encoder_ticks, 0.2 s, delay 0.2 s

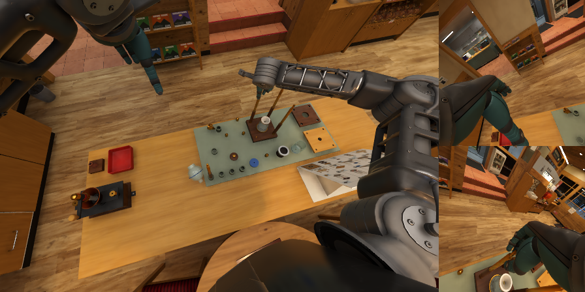R joints 81 71 -90 109 48 -92 104, 525 -441 273, 0 0 -100, 44 -90 0, 20, tips 15 29 125, 24 64 126, 6 65 125, -10 40 64. L joints 109 14 -77 89 73 -98 72, 531 -39 564, 0 0 -100, -100 0 0, 96, tips 15 12 123, 21 -106 124, 4 -106 125, -13 -107 122. Torso joints 500. Head -31 67. Camera 210 -30 799, 33 -20 -92, -52 -86 0
2974,2856,1022,3288,2599,1004,3229,20,15,29,125,24,64,126,6,65,125,-10,40,64,3292,2211,1170,3066,2875,935,2867,96,15,12,123,21,-106,124,4,-106,125,-13,-107,122,500,1695,2812

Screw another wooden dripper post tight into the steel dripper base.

2945,3014,1039,3332,2683,1409,2665,21,15,29,125,24,64,126,6,65,125,-10,40,66,3292,2211,1170,3065,2875,935,2867,96,15,12,123,21,-106,124,4,-106,125,-13,-107,122,500,1695,2812
